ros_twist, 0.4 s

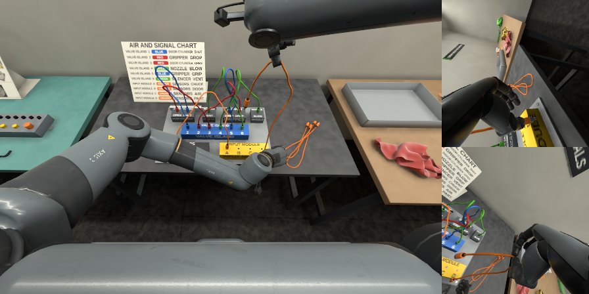R 537 -143 463, -9 -33 -94, 96 -27 1, 0, tips 18 36 108, 24 52 110, 6 45 63, -14 43 56. L 467 -197 100, 62 6 -78, -16 98 -6, 25, tips 17 -26 124, 25 -67 125, 6 -68 124, -14 -67 121. Base. Head 0 57. Camera 120 0 714, 54 0 -84, 0 -100 0

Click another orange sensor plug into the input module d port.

right_twist: {linear: {x: 0.000, y: 0.000, z: 0.000}, angular: {x: 0.00, y: 0.00, z: 0.00}}
right_gripper: {position: 0.000}
right_thumb: {thumb_x: 0.000, thumb_y: 0.000, thumb_z: 0.000}
right_index: {index_x: 0.000, index_y: 0.000, index_z: 0.000}
right_middle: {middle_x: 0.000, middle_y: 0.000, middle_z: 0.000}
right_ring: {ring_x: 0.000, ring_y: 0.000, ring_z: 0.000}
left_twist: {linear: {x: 0.000, y: 0.000, z: 0.000}, angular: {x: 0.00, y: 0.00, z: 0.00}}
left_gripper: {position: 0.025}
left_thumb: {thumb_x: 0.000, thumb_y: 0.000, thumb_z: 0.000}
left_index: {index_x: 0.000, index_y: 0.000, index_z: 0.000}
left_middle: {middle_x: 0.000, middle_y: 0.000, middle_z: 0.000}
left_ring: {ring_x: 0.000, ring_y: 0.000, ring_z: 0.000}
cmd_vel: {linear: {x: 0.000, y: 0.000}, angular: {z: 0.000}}
head: {pan: 0.00, tilt: 0.00}
